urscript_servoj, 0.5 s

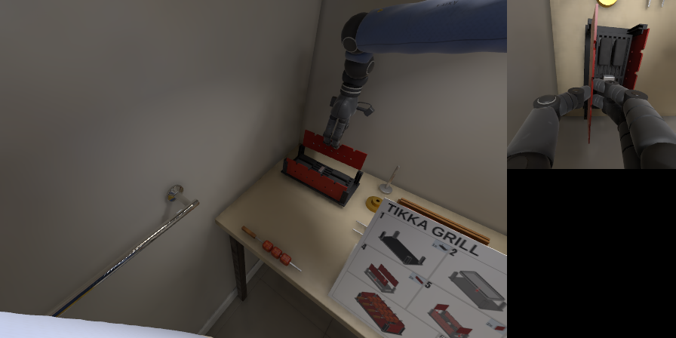R joints 110 1 -118 73 -71 31 -9, 853 123 159, -7 1 -100, -98 18 7, 0, tips 0 -10 176, 15 9 178, -15 9 177. Torso joints 701. Base. Camera 130 40 661, 62 36 -69, 50 -87 0
servoj([1.9237, 0.0172, -2.0534, 1.2695, -1.2311, 0.5405, -0.1501])
rq_move(255)
set_thumb([0.000, -0.010, 0.176])
set_index([0.015, 0.009, 0.178])
set_middle([-0.015, 0.009, 0.177])
set_torso([0.701])
set_base([0.000, 0.000, 0.0000])

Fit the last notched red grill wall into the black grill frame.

servoj([1.9089, 0.0197, -2.0545, 1.2549, -1.2244, 0.5390, -0.1507])
set_thumb([0.000, 0.008, 0.167])
set_index([0.015, -0.007, 0.170])
set_middle([-0.015, -0.006, 0.170])
set_base([0.000, 0.000, -0.0002])
